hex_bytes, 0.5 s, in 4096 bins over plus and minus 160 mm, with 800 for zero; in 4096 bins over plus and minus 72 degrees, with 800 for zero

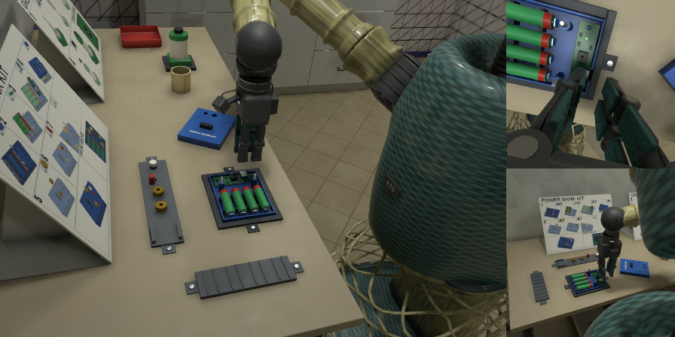R 39 537 741, 0 100 -1, -23 1 97, 23. Camera 609, 6 62 78, 100 -9 0

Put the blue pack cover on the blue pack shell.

9F7CF77D77FC8029D3CB1
